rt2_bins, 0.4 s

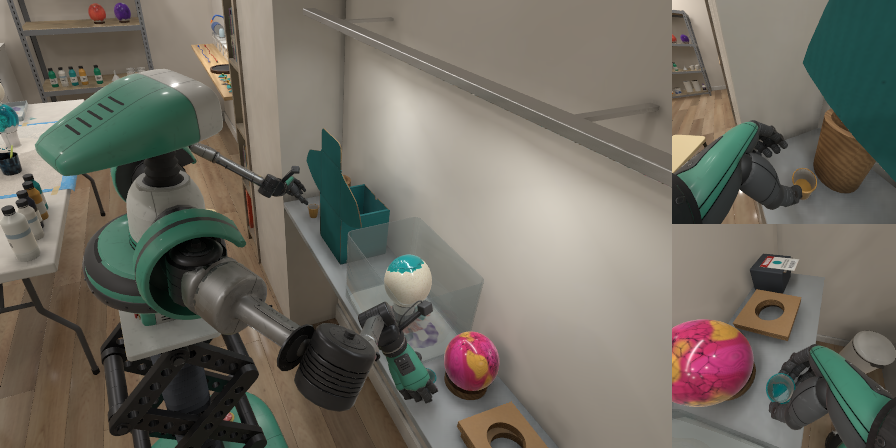R 474 -362 63, 55 17 -82, -13 -95 -29, 34, tips 15 21 124, 21 70 125, 4 71 125, -12 64 122, -28 66 109. L 553 501 92, 65 -6 -76, -26 -95 -15, 58, tips 15 -10 125, 21 -83 125, 4 -83 125, -13 -84 121, -27 -86 109. Base. Camera -40 -852 936, 40 73 -55, 88 -47 2

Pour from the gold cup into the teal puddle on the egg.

0 128 128 114 125 125 134 203 128 128 128 128 128 128 128 128 128 128 128 128 128 128 128 128 128 128 128 128 128 100 128 128 128 128 128 128 128 128 128 128 128 128 128 128 128 128 128 128
